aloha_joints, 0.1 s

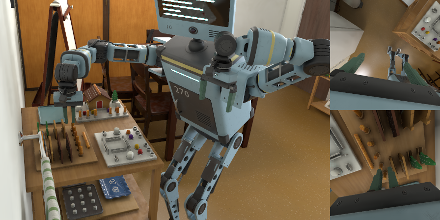R joints 122 29 -97 71 97 -88 -22, 614 -203 87, -1 1 -100, 89 -45 -1, 17. L joints 23 126 35 126 -44 90 -132, 316 295 289, 0 0 -100, 0 -100 0, 110. Torso joints 417. Base. Camera 1170 905 740, -64 -64 -43, -73 68 8
[0.398, 2.203, 0.605, 2.199, -0.762, 1.562, -2.299, 1.00, 2.131, 0.500, -1.691, 1.230, 1.701, -1.543, -0.381, 0.15, 0.417, 0.000, 0.000, 0.000]

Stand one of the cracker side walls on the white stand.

[0.399, 2.203, 0.605, 2.198, -0.761, 1.563, -2.300, 1.00, 2.123, 0.506, -1.691, 1.159, 1.691, -1.547, -0.561, 0.15, 0.417, 0.000, 0.000, 0.000]
